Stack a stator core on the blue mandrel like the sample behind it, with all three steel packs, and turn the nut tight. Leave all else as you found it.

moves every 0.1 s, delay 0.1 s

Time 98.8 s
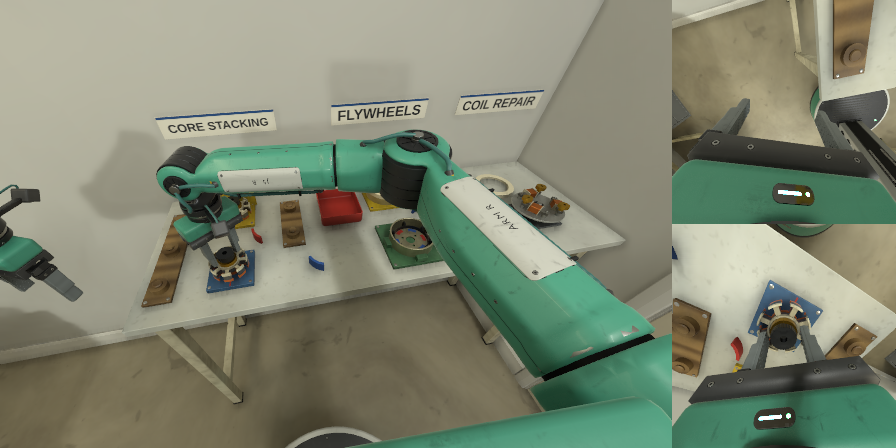C543 R437614345500600500442500418047e529554336 L367605315500600500598500481097e336558229

R501499500500444501500
R502499499500444500500
R501499499500444500500
R501499499500444500500
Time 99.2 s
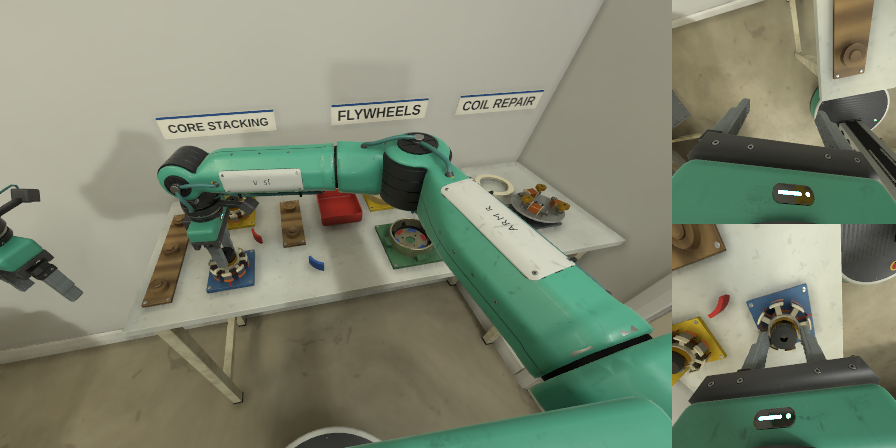C543 R437614345500600500519500402047e529555336 L367605315500600500598500481097e336558229

R501499499500444501500
R501499499500447501482
R501499499500467500500
R501499499500487500500
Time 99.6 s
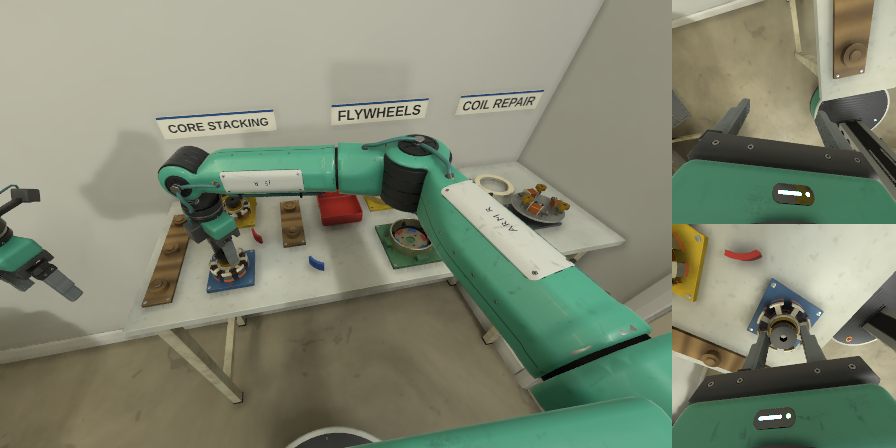C543 R437614345500600500584500445040e530556336 L367605315500600500598500481097e336558229

hold
hold
hold
R501499498500525500500
